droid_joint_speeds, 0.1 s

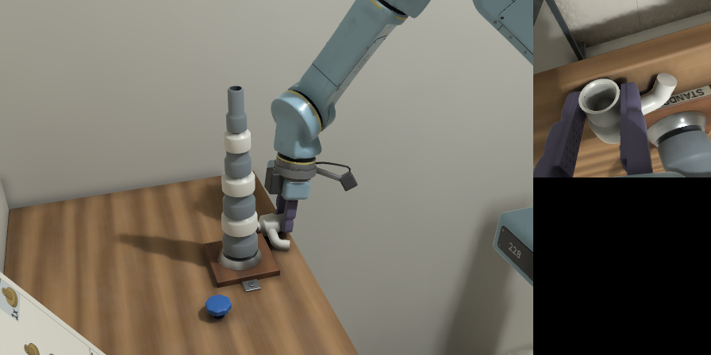R joints 17 42 -10 108 29 35 -66, 545 -179 25, 17 14 -98, 0 99 14, 28. Torso joints 462. Base. Camera 825 607 625, -25 -81 -52, -95 30 0

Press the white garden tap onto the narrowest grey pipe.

[0.00, -0.01, 0.00, 0.01, 0.00, 0.00, 0.00, 0.76, 0.000, 0.000, 0.000, 0.00]
